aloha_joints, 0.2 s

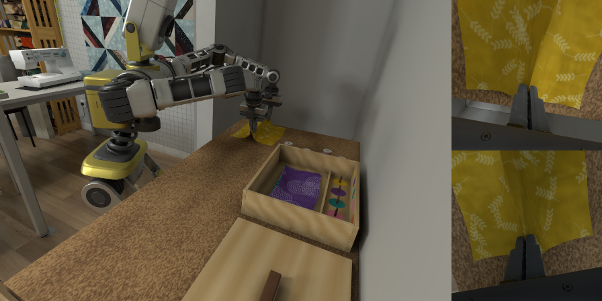R joints 100 -19 -108 58 -73 66 12, 441 194 849, 9 18 -98, 89 -46 0, 2. L joints 111 45 -131 69 114 -73 -102, 531 370 847, -1 1 -100, -89 46 1, 2. Torso joints 312. Base. Camera 314 -823 1241, 1 90 -44, 100 1 5
[1.945, 0.790, -2.286, 1.212, 1.983, -1.277, -1.787, 0.02, 1.747, -0.327, -1.880, 1.016, -1.273, 1.159, 0.202, 0.02, 0.312, 0.000, 0.000, 0.000]

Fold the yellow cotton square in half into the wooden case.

[1.938, 0.791, -2.189, 1.190, 1.943, -1.363, -1.765, 0.01, 1.781, -0.303, -1.847, 1.012, -1.247, 1.202, 0.164, 0.01, 0.312, 0.000, 0.000, 0.000]
